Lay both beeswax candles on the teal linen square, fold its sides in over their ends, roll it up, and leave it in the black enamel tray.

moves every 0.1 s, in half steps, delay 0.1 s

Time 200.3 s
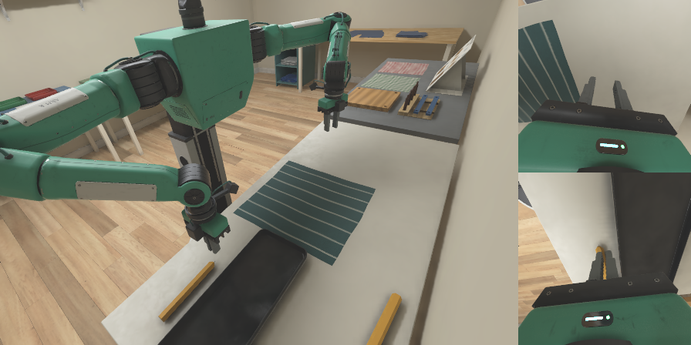C537 R459637353500600500581500441000e373549336 L560624477500600499584500555034e581548566

hold
hold
R496498500500500500507
R482496489
R467494473500500500533
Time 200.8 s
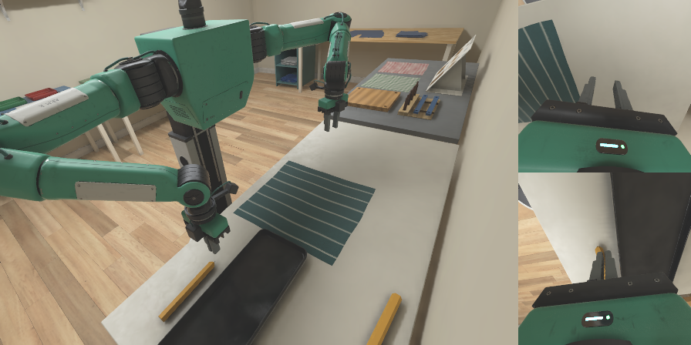C537 R458637353500600500581500441004e373549337 L560624477500600499584500555034e581548566

R456492464
R450490460500500500525
R452492462
R461494468
R477494481
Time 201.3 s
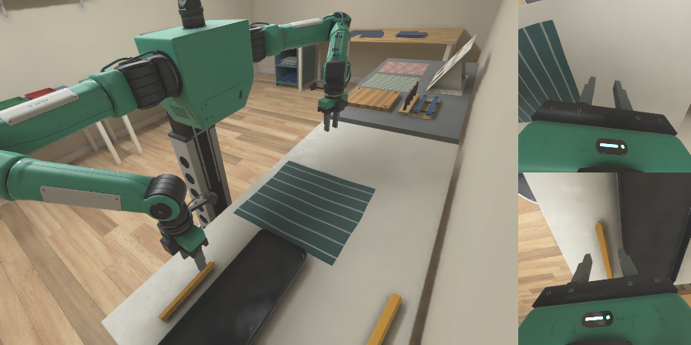C537 R447635343500600500581500441050e359550344 L560624477500600499584500555034e581548566

hold
hold
hold
R490520492500500500494
R481540485500500500488
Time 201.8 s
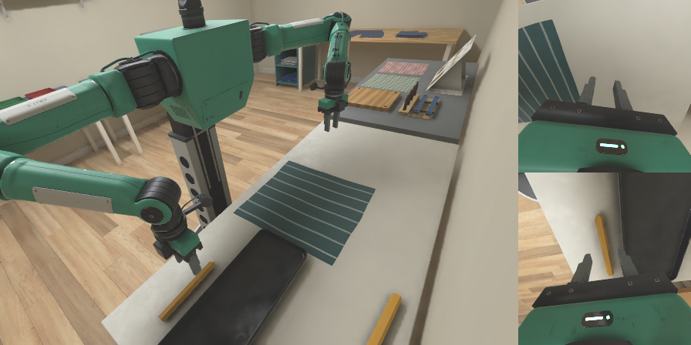C537 R445635341500600500581500441050e357551345 L560624477500600499584500555034e581548566

R479554483
R483558485500498500500
R487556489
R494548494
R496538500
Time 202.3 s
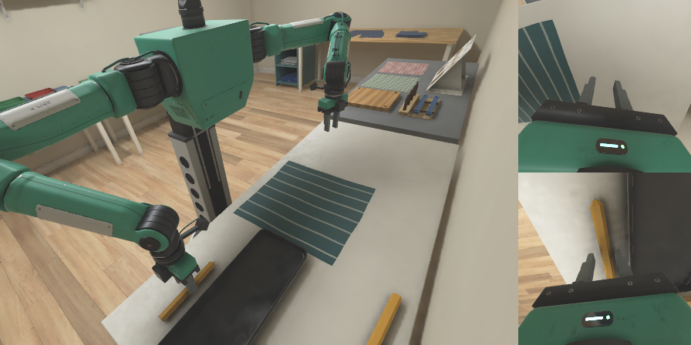C537 R441651336500600501581500442038e358551344 L560624477500600499584500555034e581548566

R498528502498500500500
R498514502
hold
hold
R500502502500500500479
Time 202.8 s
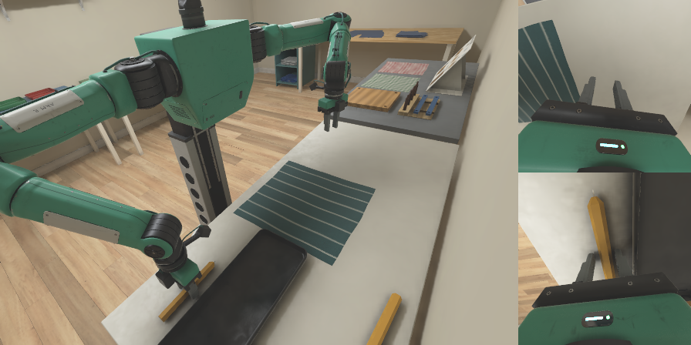C537 R441656336500600500581500442038e361552343 L560624477500600499584500555034e581548566

hold
hold
R498502502500500498493
hold
hold
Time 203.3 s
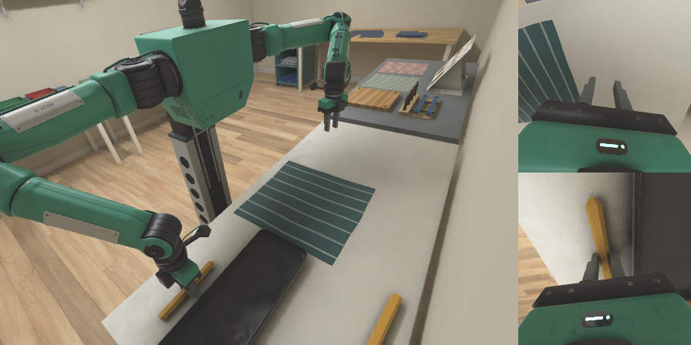C537 R441656336500600500581500442021e361552343 L560624477500600499584500555034e581548566

R500478502500500500504
R502454504
R511430514
R523422529
R548436554
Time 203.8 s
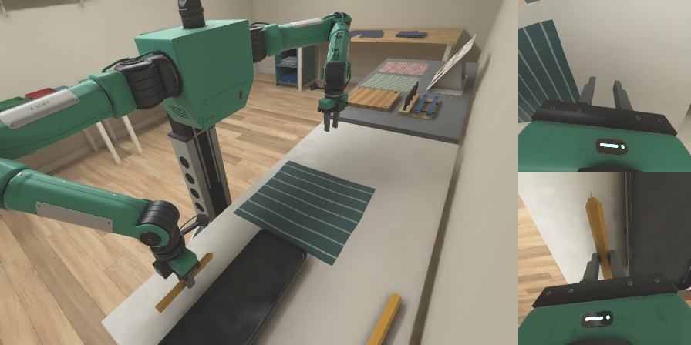C537 R443645338500600500581500442021e358551345 L560624477500600500584500555034e581548566

R569458573500502500500
R580478583
R582492587e604496449
R582498591e620496453
R582498591e626498459
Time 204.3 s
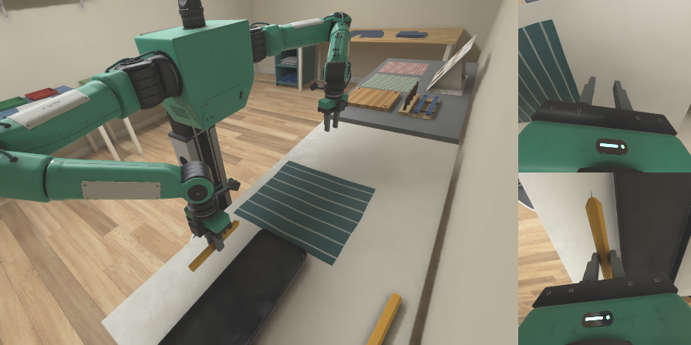C537 R462637358500600500581500441021e374551336 L560624477500600500584500555034e581548566

R582498591
R582498591
R582498589
R582498589502502498500e642508500
R582498591
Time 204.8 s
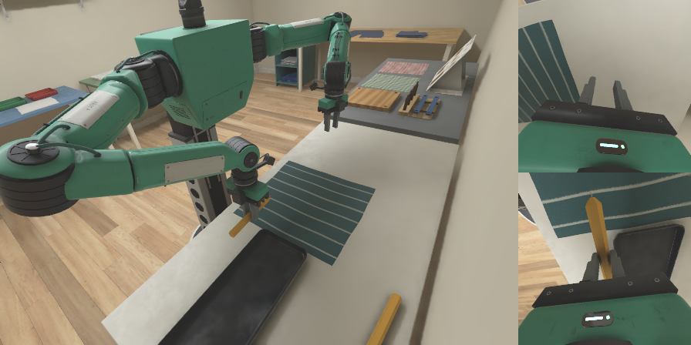C537 R484637382500600500581500441021e410553329 L560624477500600500584500555034e581548566

R580498589
R580500589
R580500587500502500500e628516539
R574506581e616516545
R567514573e598522546
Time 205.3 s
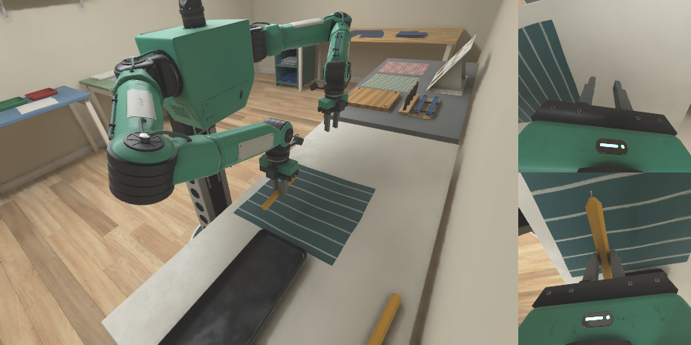C537 R506638406499600500580500440021e447556335 L560624477500600499584500555034e581547566

R553532558e576530543
R536548542e554536536
R517552521
R504552508
R500542500
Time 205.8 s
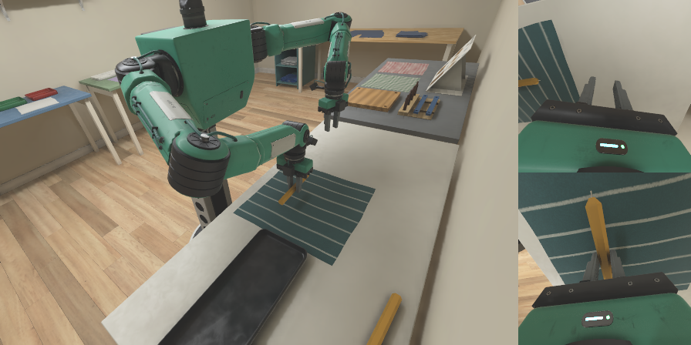C537 R517649418499600500580500440021e466564345 L560624477500600499584500555034e581547566

R498532500500500498510
R498520500500500498509
R496508500
hold
hold
hold
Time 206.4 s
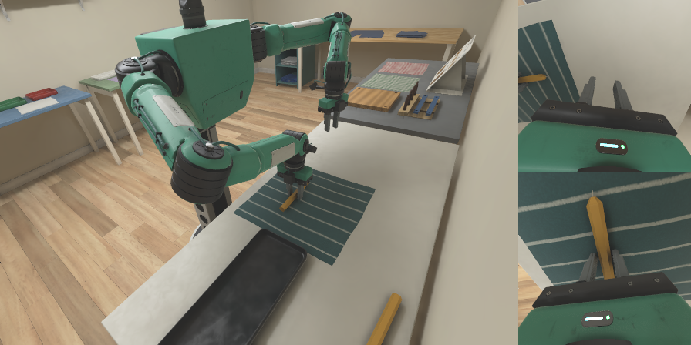C537 R517655419500600500580500440030e466569347 L560624477500600499584501555034e581547566

R498474496
R500446490
R509432468498502498500
R517436439496502496500
R524452413496502494500
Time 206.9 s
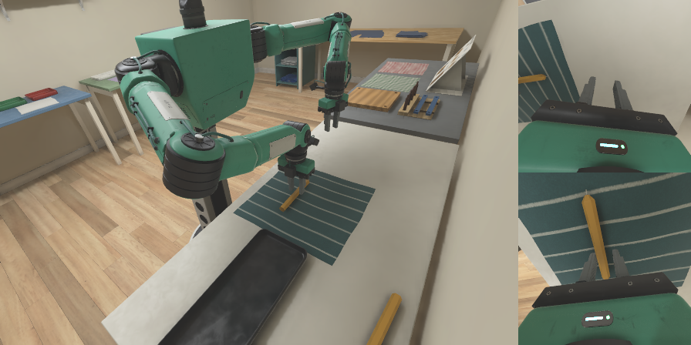C537 R519644414501600499579498439030e464564344 L560624477500600499584501555034e581547566

R531470395496504494504e455468472
R535484384496504494500e457474476
R533490384496502494505
R533492386494502494500
R533492384494502494504
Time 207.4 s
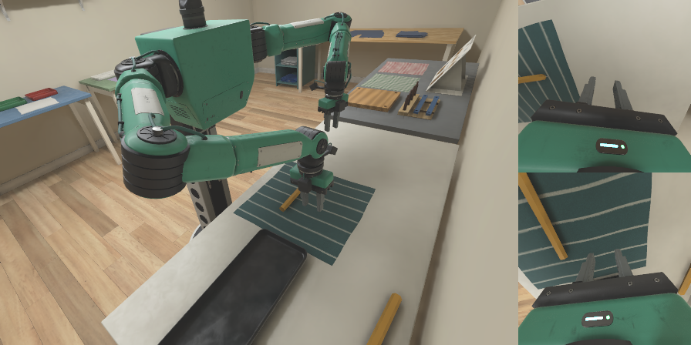C537 R529639384506600495578492438038e453555337 L560624477500600499584500555034e581548566

R533492386494502492500
R533492386494504492504
R535490384496504492500
R535490384496502494504e500496500
R533492388494502494500
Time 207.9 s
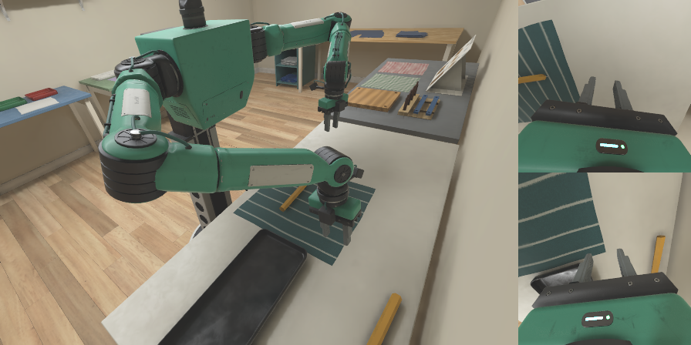C537 R539637353512599491575485436050e446555334 L560624477500600499584500555034e581548566

R531492395494502492500
R528494407494504492500
R524492415494504492500
R521494427
R515494441496502496500
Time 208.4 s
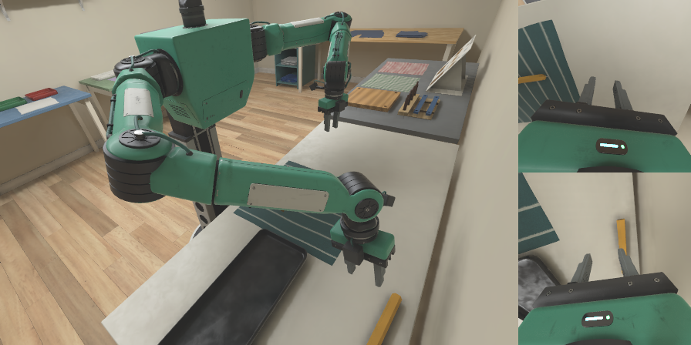C537 R548635327517597486572478435050e447555335 L560624477500600499584500555034e581547566

R509496468
R502496490
hold
hold
hold
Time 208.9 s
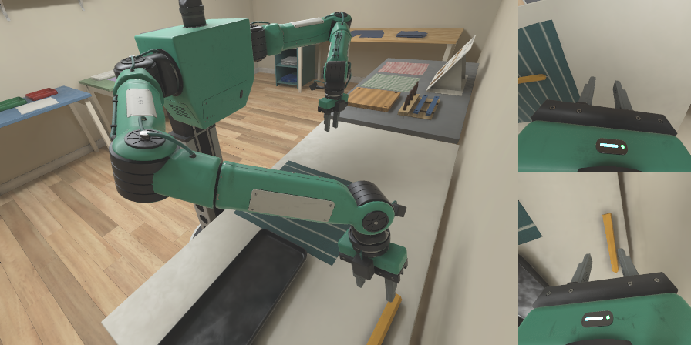C537 R550635321518597484572476435050e449556336 L560624477500600499584500555034e581547566

hold
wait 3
R497516484500500500494
R497536466500500500488
R498550460
R502554464
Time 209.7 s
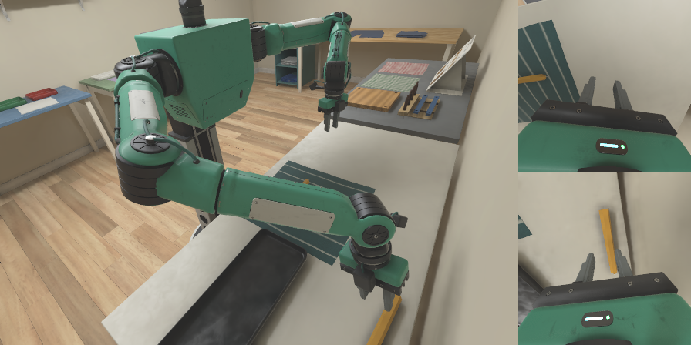C537 R550640316518597484572476435038e450558336 L560624477500600499584500555034e581547566

R505552474
R505546482
R504538490
R504528496500500498490
R502516498
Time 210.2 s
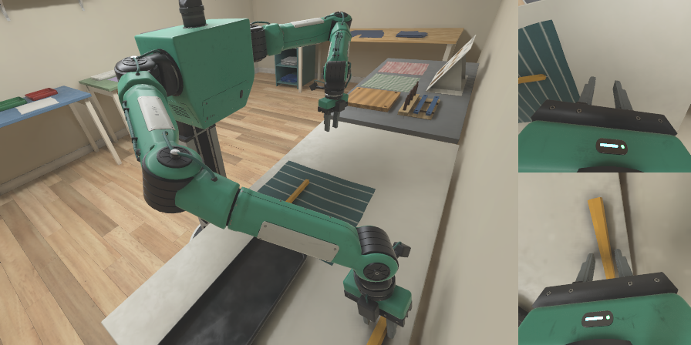C537 R551653310518597485572476435038e455567340 L560624477500600499584500555034e581547566

R498506500
R496502500500500500489
hold
R498502500500500500494
hold
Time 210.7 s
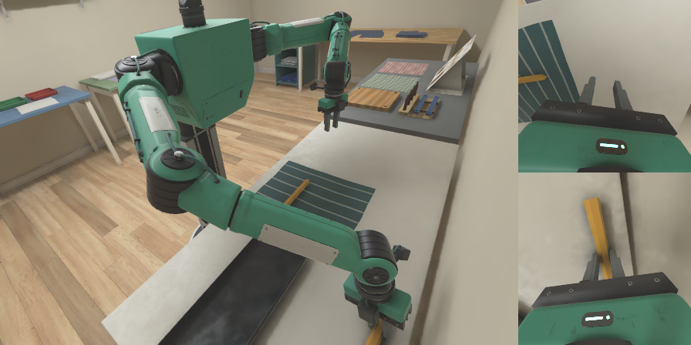C537 R552655310519597485572476435020e456568341 L560624477500600499584500555034e581547566

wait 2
R496476502
R496450506
R491424520
R482418545
R471434577e461454478
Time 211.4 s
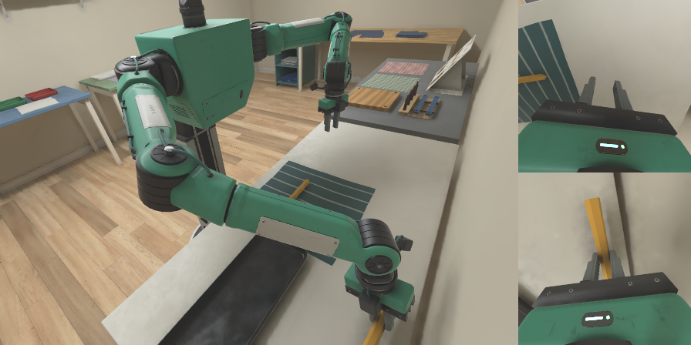C537 R551646311519597485572476435020e453563338 L560624477500600499584500555034e581547566

R462460604500498500500e465460481
R457482616e469476487
R457494620502498500500e476486491
R457502620502498502500e484498495
R455502622502496502500e496498498
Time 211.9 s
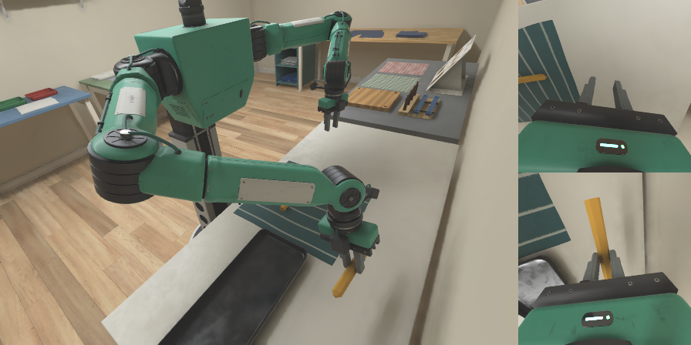C537 R541636338520597484572475436020e442553333 L560624477500600499584500555034e581547566

R457498622e500498500
R455500622500498500500e510504504
R455500622500498500500e516506505
R455502622502496500500e524510509
R457500622e535510513
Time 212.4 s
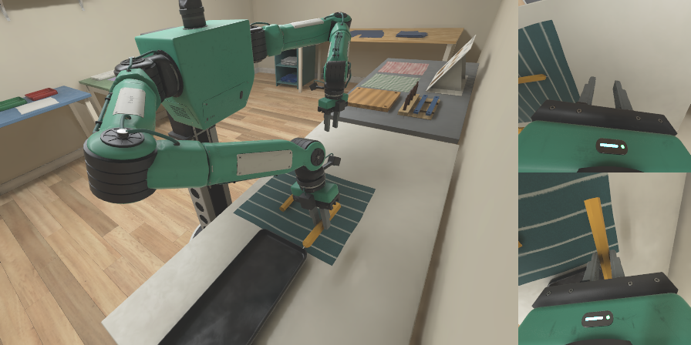C537 R529636370520597485574475438020e442553333 L560624477500600499584500555034e581547566

R457500622500498502500
R457500618500498502500
R457500618500496500500
R455506616
R461512606502498500500e562530535
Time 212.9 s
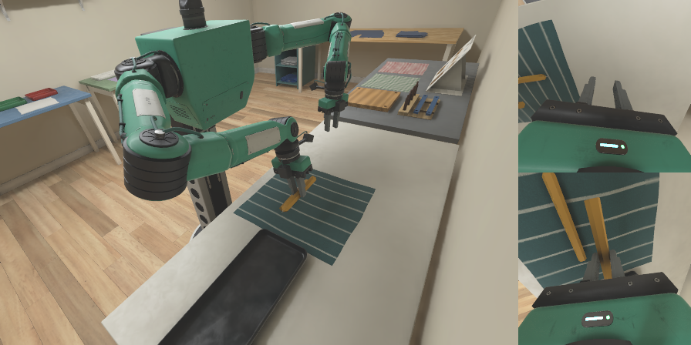C537 R518636403520597485576475440020e454557338 L560624477500600499584500555034e581548566

R468530587502498500500e556534536
R475546565500496500500
R484556537
R491556514
R494548504
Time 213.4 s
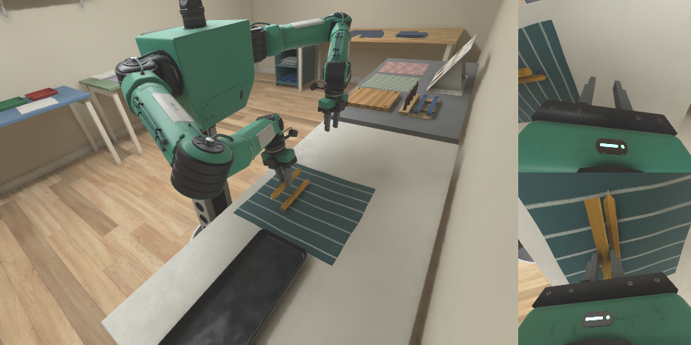C537 R510646423520597486577476441020e467568347 L561624477500600499584501555034e581548566

R496534500500500500510
R498520500
R498508500
hold
R498504498
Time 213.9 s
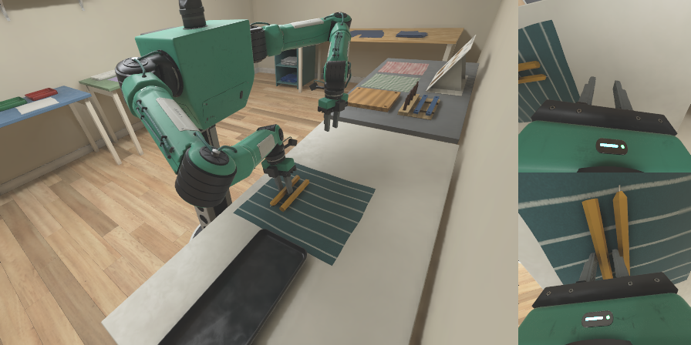C537 R510654424520597486577476441030e467573348 L560624477500600499584500555034e581548566

hold
hold
R502476498 L478508495
R510450500502504500500 L453518488500498500500
R538438498504522500500 L435526485500490500500
R568446495506542500500e527478513 L423530481500484500500
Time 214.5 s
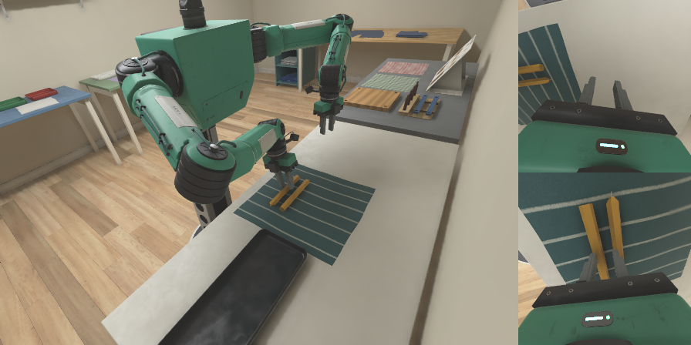C537 R512647424519597487576477439030e468570348 L554627476500600499583501556034e582549563

R596466494510556500500e537492526 L415536480500482500500
R614486495512562501500 L411540478500480500500
R618498495512564501500 L413540478500480500500
R618500495510564502503 L419536481500482500500
R616498495510564500500 L431538485500482500500e503546432
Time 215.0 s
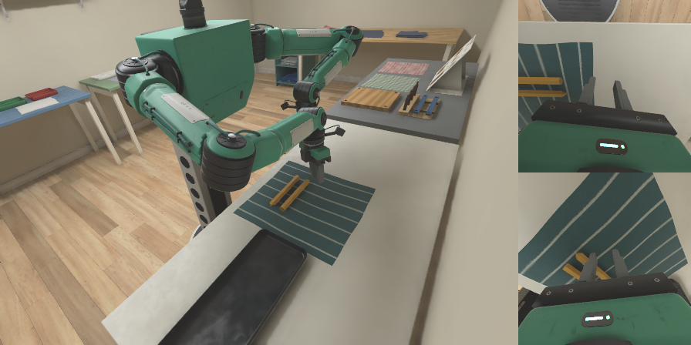C537 R541642423510599488532485406031e478570356 L532637470500600500572500570034e587558544

R616498495510564500500 L445542488500482500500e498544442
R612498495510564500500 L466544491500482500500e497540468
R604500498510564500500 L484540497498486500500e494532490
R594508498510564500500 L492526500498492500500
R576516499510562500500 L496508500500498500500
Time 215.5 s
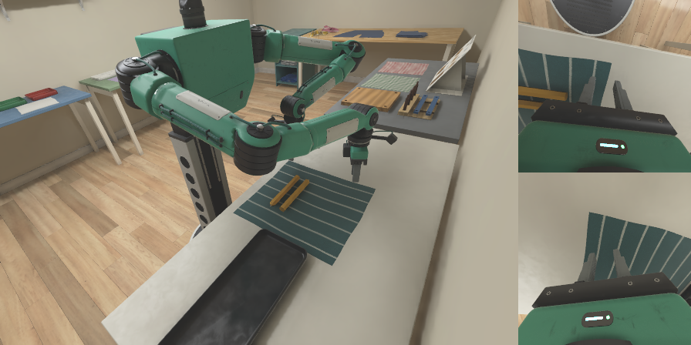C537 R569641422502600493478494403033e492575373 L522648468500600499561500579034e586570531

R550530498508554500500
R524540497506540500500
R508528498504522498500
hold
R498500500
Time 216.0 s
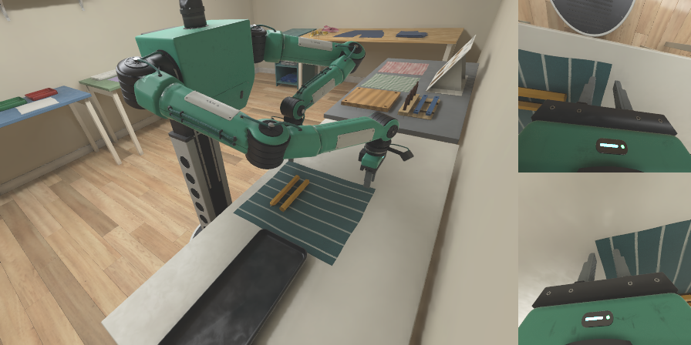C537 R582649422499600500439500420033e497579385 L522649468500600499560500580034e586571530

hold
hold
hold
L498498498
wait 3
R494516506 L496520500
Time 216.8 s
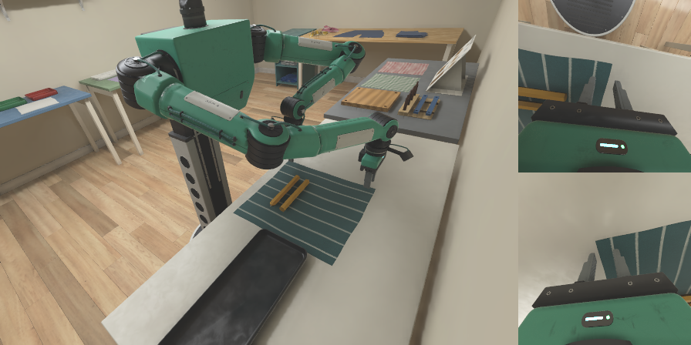C537 R582649422500600500440500420033e497580385 L522649468500600499560500580034e586571531

R493534512 L494538498
R494538510 L494540500
R496528504 L496530500
R496514502 L496516500
R496512500
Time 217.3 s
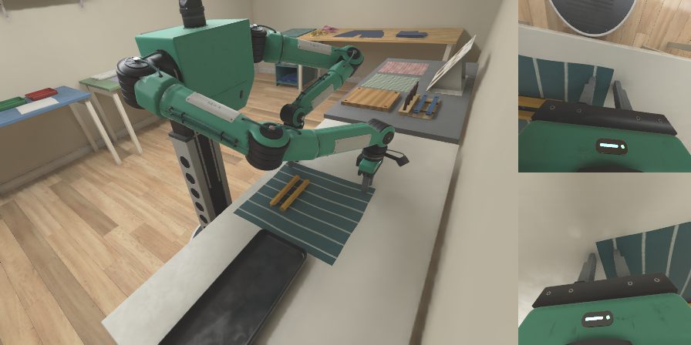C537 R582655424500600500440500420033e497583387 L522655467500600499560501580034e585575530

hold
hold
R494506496502500500492 L496508498502500500492
R492502494502500500484 L494504494502500500483
R492500490 L492502492
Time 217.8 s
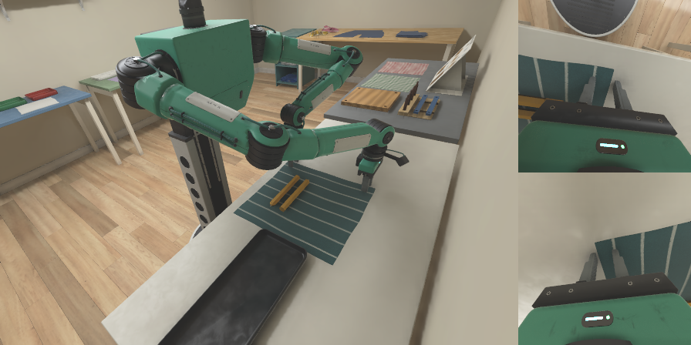C537 R581655423499600499440499420019e497583387 L521655467499600498560502580034e585575531

R492502492502502498491 L490502490502500498475
R490502490 L490502490
R490502492500500500495 L492502492502500498490
R490502490 L494502494500500500495
R492502492 L492502492500500500495
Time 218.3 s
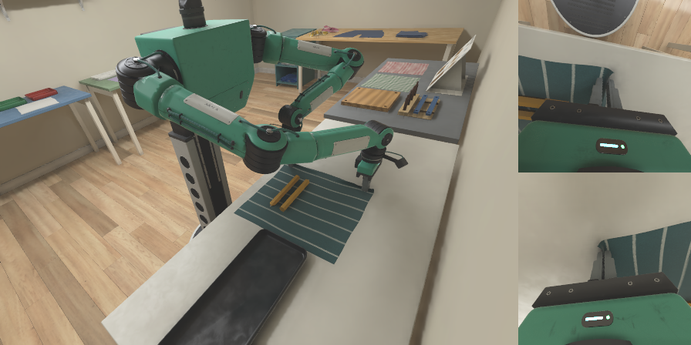C537 R580655422500600500440500420002e496583384 L520655465500600499560501580011e585576527

R492502492
hold
hold
hold
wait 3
R494482496 L496488498e504488494
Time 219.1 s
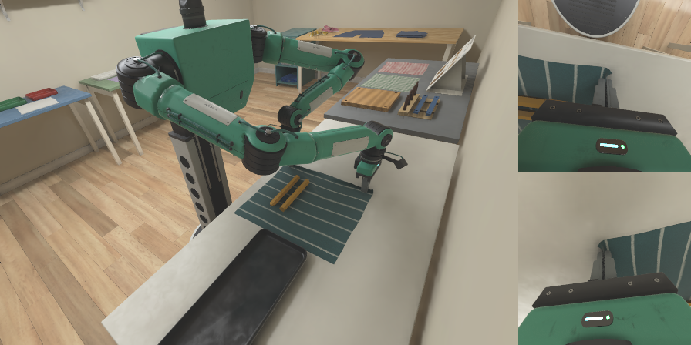C537 R579655421500600500440500420002e495583383 L519655464500600499560501580002e585577525

R492464492 L494472494
R487452485 L489462488
R481454479 L483464485
R473458469 L479468477
R466466459 L475472469
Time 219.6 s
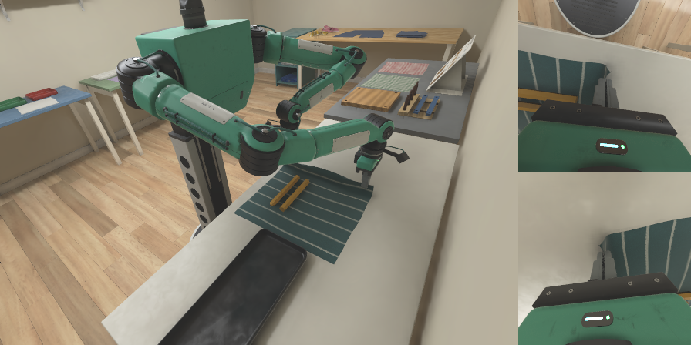C537 R577647418500600500440500420002e493579377 L517649462500600499560501580002e585573522

R460476450 L470482461
R456490446 L466492459
R458506448 L468504461e488508444
R462518456 L472512465
R470528465 L477518475
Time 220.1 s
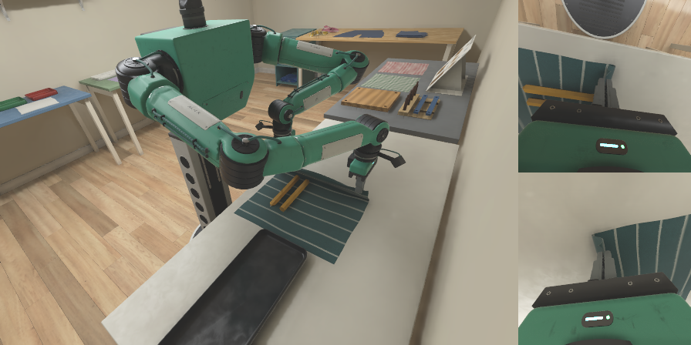C537 R567643405500600500440500420002e483577364 L510645452500600500560500580002e583575507

R479534475 L483522483
R487534485 L490524490
R492532492500500500518 L494524494500500500518
R496520496 L496516498
R498508500 L498506500
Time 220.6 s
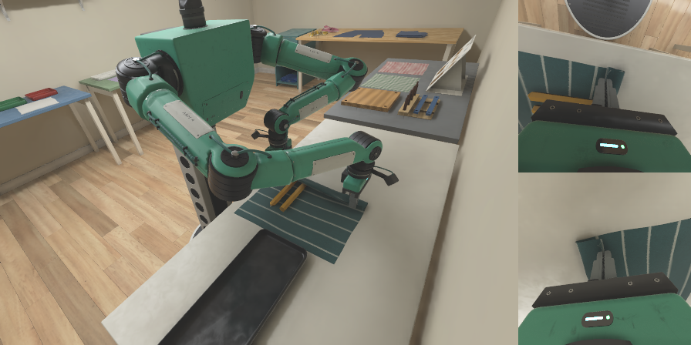C537 R562652398499600500440500420002e478581360 L506651447500600500560500580008e580579501

hold
hold
L500500500
hold
hold
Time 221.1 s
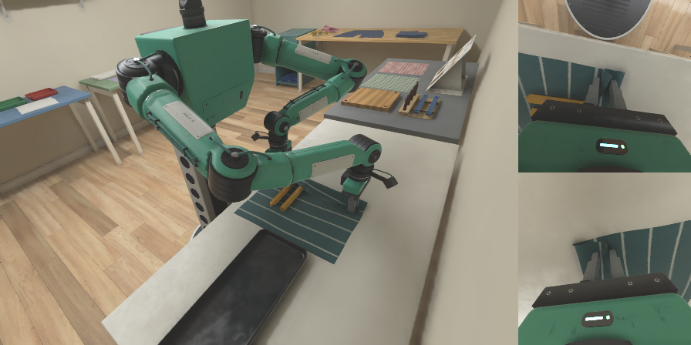C537 R562653398500600500440500420020e478582360 L506652447500600500560500580020e580580501

hold
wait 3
R496474498 L496472498
R492448492 L490446492
R479440473 L473440469e494472454
R460448450500500500504 L453448442500500500504e479476421
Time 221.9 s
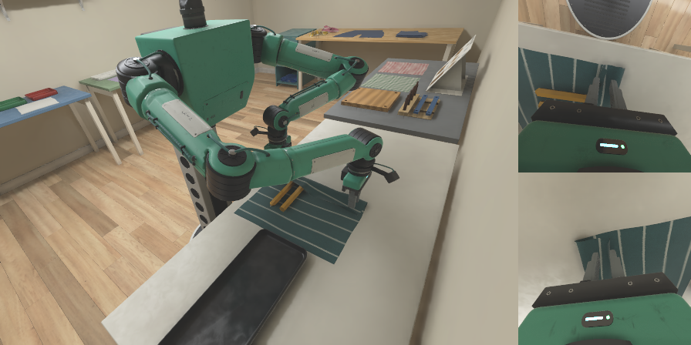C537 R561648397500600500440500420020e477579358 L506647446500600500560500580020e580578500

R445466426 L438468419
R434484411500500500504 L428488405500500500504
R430498409 L424498403
R432498409500500500504 L426498405498500500504
R436498417 L430498411e432506417
